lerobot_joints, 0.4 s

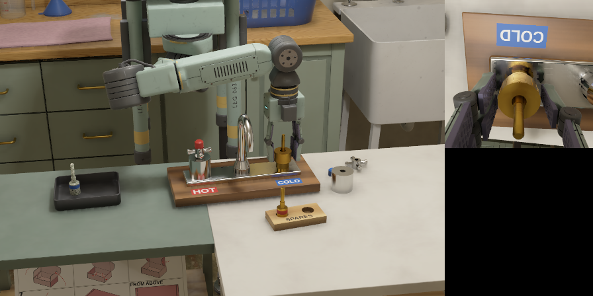R joints 33 101 -72 120 -71 99 -96, 567 194 76, 0 0 -100, 12 -99 0, 48. Torso joints 594. Camera 2087 -123 838, -89 10 -44, 12 99 -2
{"j1.pos": 32.6, "j2.pos": 101.2, "j3.pos": -72.3, "j4.pos": 120.3, "j5.pos": -71.3, "j6.pos": 99.0, "j7.pos": -96.0, "grip.pos": 40, "t1.pos": 594.1}

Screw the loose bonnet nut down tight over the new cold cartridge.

{"j1.pos": 32.6, "j2.pos": 101.2, "j3.pos": -72.3, "j4.pos": 120.3, "j5.pos": -71.3, "j6.pos": 99.0, "j7.pos": -96.1, "grip.pos": 24, "t1.pos": 594.1}
